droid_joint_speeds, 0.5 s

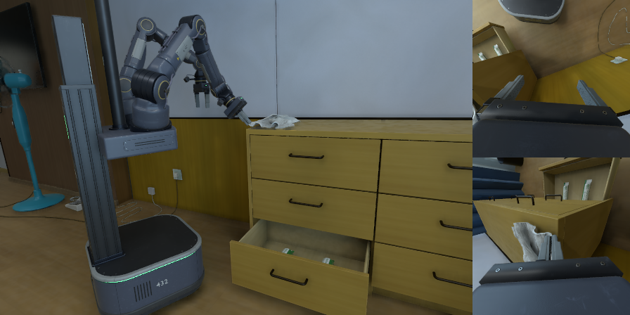R joints -35 56 -18 97 -65 52 41, 533 -156 769, 35 -57 -74, -40 63 -67, 3. L joints -17 28 -8 101 -19 56 21, 457 171 850, 0 0 -100, 0 100 0, 110. Torso joints 403. Camera -258 -1247 921, 53 81 -24, 83 -56 -5

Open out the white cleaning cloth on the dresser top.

[-0.01, 0.00, 0.00, 0.00, -0.01, 0.00, 0.00, 0.68, 0.00, 0.00, 0.00, 0.00, 0.00, 0.01, 0.00, 0.36, 0.000]
